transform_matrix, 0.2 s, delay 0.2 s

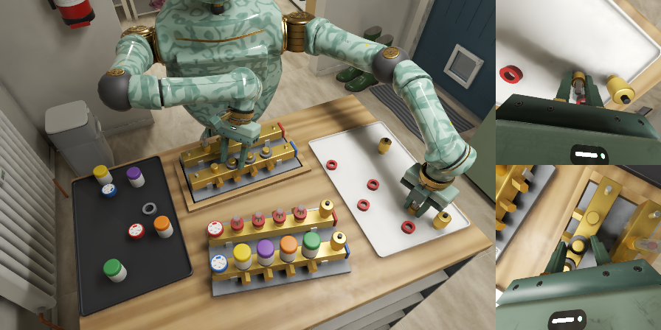R 472 -1 74, 34 -23 -91, -56 -83 0, 46. L 644 452 18, 0 0 -100, 85 52 0, 24. Base. Camera 1056 15 767, -63 3 -78, 10 99 -4
right matrix: 0.753 -0.564 0.338 0.472 -0.515 -0.826 -0.230 -0.001 0.409 0.000 -0.913 0.074; gripper: 0.046
left matrix: -0.520 0.854 0.000 0.644 0.854 0.520 -0.004 0.452 -0.003 -0.002 -1.000 0.018; gripper: 0.024
base: 0.000 0.000 0.000

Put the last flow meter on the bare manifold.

right matrix: 0.786 -0.535 0.309 0.474 -0.496 -0.845 -0.199 -0.006 0.368 0.003 -0.930 0.108
left matrix: -0.581 0.814 -0.001 0.627 0.814 0.581 -0.003 0.428 -0.002 -0.003 -1.000 0.039; gripper: 0.001
